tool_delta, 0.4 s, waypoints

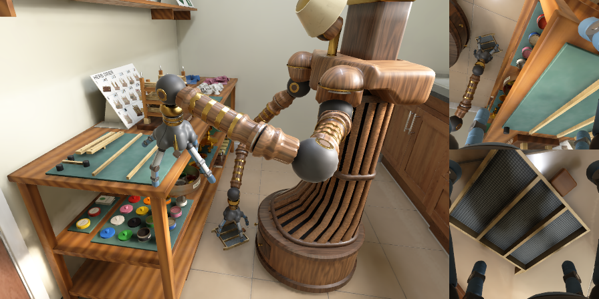R 62 1245 1340, 0 100 0, 46 0 -89, 195, tips 0 -110 179, 110 0 178, 0 110 179, -110 0 179. L -161 440 781, -6 97 25, -54 18 -82, 180, tips 0 100 179, 146 0 157, 0 -99 179, -146 0 158. Base. Camera 1302, 0 44 90, 100 0 0

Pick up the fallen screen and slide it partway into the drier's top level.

R500499537500500500500t500500500i500500500m500500500r500500499 L500500500500500500501i500500500m500500500 B500500500
